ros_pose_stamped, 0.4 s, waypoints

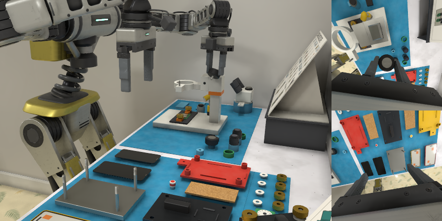R 380 -300 1037, 0 0 -100, 0 -100 0, 110. L 451 189 980, -1 -5 -100, 90 -44 1, 42. Base. Camera 723 -1021 1211, -34 89 -30, 93 36 1
right_pose: {position: {x: 0.3803, y: -0.3001, z: 1.0366}, orientation: {x: -1.000, y: 0.000, z: 0.000, w: 0.001}}
right_gripper: {position: 0.1100}
left_pose: {position: {x: 0.4508, y: 0.1885, z: 0.9797}, orientation: {x: 0.847, y: 0.531, z: -0.019, w: 0.018}}
left_gripper: {position: 0.0425}
base: {forward: 0.0000, left: 0.0000, turn_left: 0.000}

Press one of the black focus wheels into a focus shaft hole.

right_pose: {position: {x: 0.3803, y: -0.2999, z: 1.0368}, orientation: {x: -1.000, y: 0.000, z: 0.000, w: 0.000}}
left_pose: {position: {x: 0.4183, y: 0.2892, z: 1.0260}, orientation: {x: 0.739, y: 0.611, z: -0.217, w: 0.185}}
left_gripper: {position: 0.0369}
base: {forward: -0.0001, left: 0.0001, turn_left: 0.000}
